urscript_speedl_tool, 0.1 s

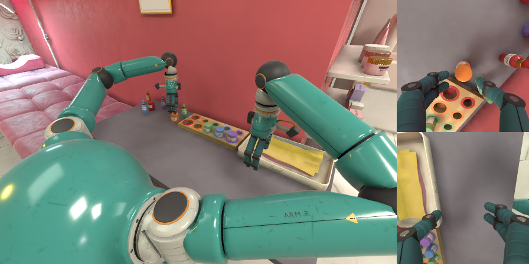R 174 360 417, 6 100 7, -61 9 -78, 79, tips 0 -49 146, 12 47 146, -12 47 147. L -132 417 856, 1 100 0, 14 0 99, 50, tips 0 34 146, 12 -33 147, -12 -33 147. Base. Camera 503, -1 55 83, 100 2 0

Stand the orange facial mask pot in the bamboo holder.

speedl(in_tool([0.000, 0.000, 0.000, 0.00, 0.00, 0.00]), a=5) # right
rq_move(96) # right
set_thumb([0.000, 0.000, 0.000]) # right
set_index([0.000, 0.000, 0.000]) # right
set_middle([0.000, 0.000, 0.000]) # right
speedl(in_tool([0.001, 0.002, 0.080, 0.00, 0.00, 0.00]), a=5) # left
rq_move(154) # left
set_thumb([0.000, 0.000, 0.000]) # left
set_index([0.000, 0.000, 0.000]) # left
set_middle([0.000, 0.000, 0.000]) # left
set_base([0.000, 0.000, 0.00])
